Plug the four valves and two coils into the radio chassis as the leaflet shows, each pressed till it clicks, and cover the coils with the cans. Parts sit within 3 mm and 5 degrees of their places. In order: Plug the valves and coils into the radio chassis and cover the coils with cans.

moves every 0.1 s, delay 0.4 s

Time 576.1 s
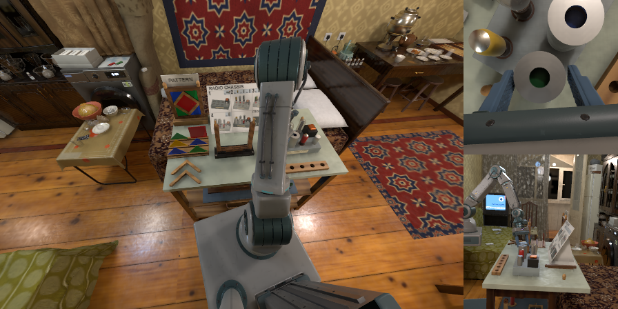C554 R568660397528592526567500426064e523536333

R491486471500500500540
R493491479500500500540
R497495489
R499498496
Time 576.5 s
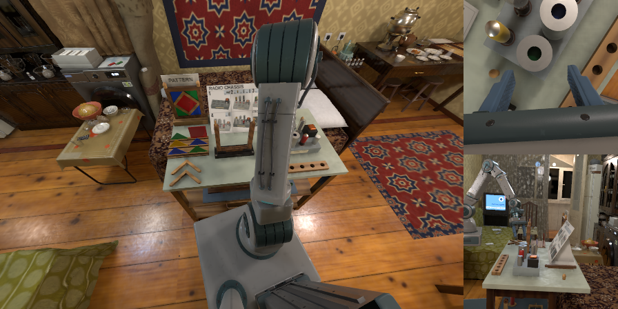C553 R564645388528592526567500426064e519526316

hold
hold
hold
hold
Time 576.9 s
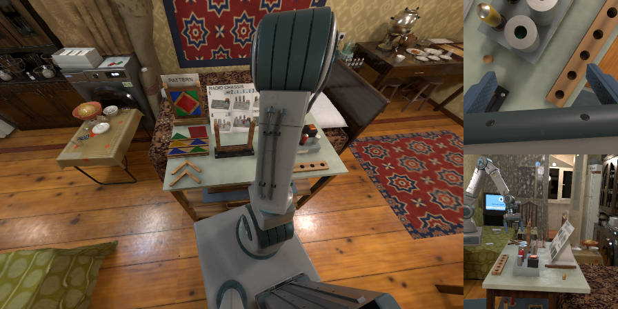C553 R561641381528592526567501426110e519524310

hold
hold
hold
hold
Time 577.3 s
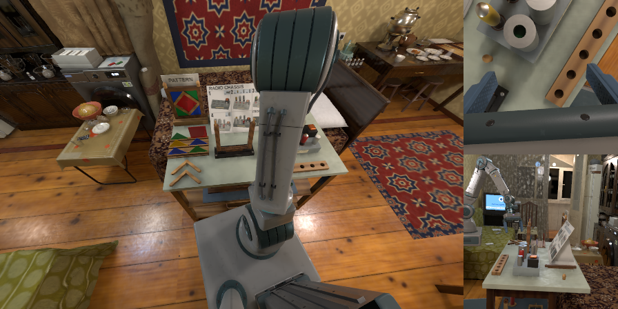C553 R561641380528592526567501426110e519524310

hold
hold
hold
hold
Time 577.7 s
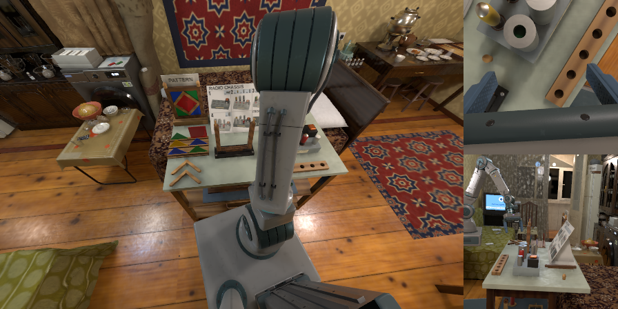C553 R561641380528592526567500426110e519524310

done
